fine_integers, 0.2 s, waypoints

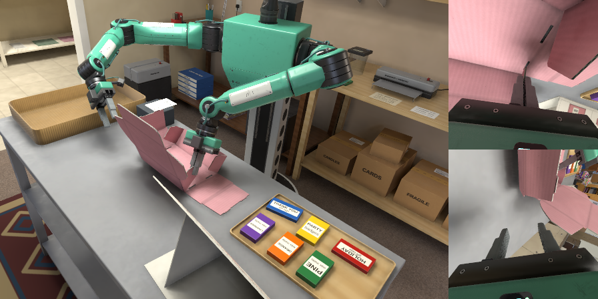R 686 -290 955, 36 70 -62, -2 66 75, 53. L 687 59 879, 50 -1 -87, 2 100 1, 2. Base. Camera 1412 532 1528, -75 -38 -55, -49 87 6
68551,-29011,95481,1922,25486,11504,5329,68715,5867,87856,350,26158,16,194,0,0,0

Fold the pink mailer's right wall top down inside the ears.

67118,-29273,98814,1566,25436,10407,5329,67358,5709,88868,-34,27859,-73,0,4,3,0
